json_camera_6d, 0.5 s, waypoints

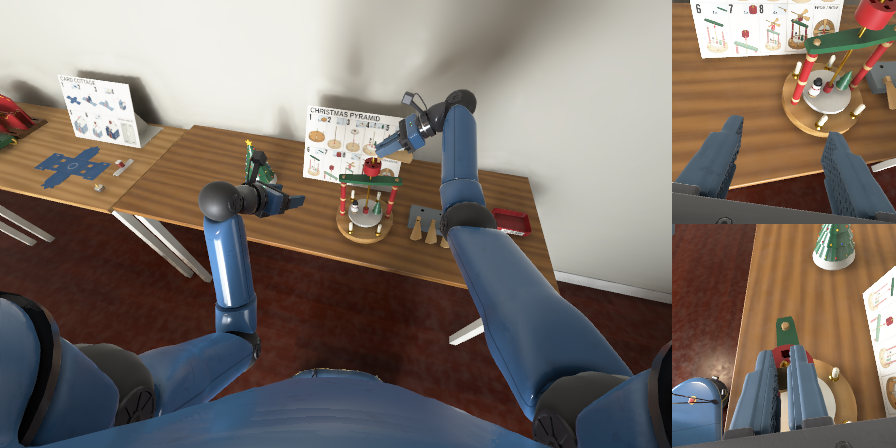R 133 -218 747, -77 32 56, 9 -80 59, 13. L -126 -77 675, 41 -15 90, 85 43 -31, 65. Base. Head 3 54. Camera 826, 0 -58 -81
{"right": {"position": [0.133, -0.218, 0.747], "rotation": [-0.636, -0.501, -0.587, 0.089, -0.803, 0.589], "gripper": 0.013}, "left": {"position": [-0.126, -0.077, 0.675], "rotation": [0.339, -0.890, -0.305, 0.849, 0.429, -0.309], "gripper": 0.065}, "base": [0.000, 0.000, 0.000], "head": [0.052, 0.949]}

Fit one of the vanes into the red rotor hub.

{"right": {"position": [0.132, -0.213, 0.751], "rotation": [-0.636, -0.501, -0.587, 0.090, -0.804, 0.588], "gripper": 0.000}, "left": {"position": [-0.126, -0.077, 0.675], "rotation": [0.340, -0.890, -0.304, 0.849, 0.430, -0.308], "gripper": 0.065}, "base": [0.000, 0.000, 0.000], "head": [0.051, 0.949]}
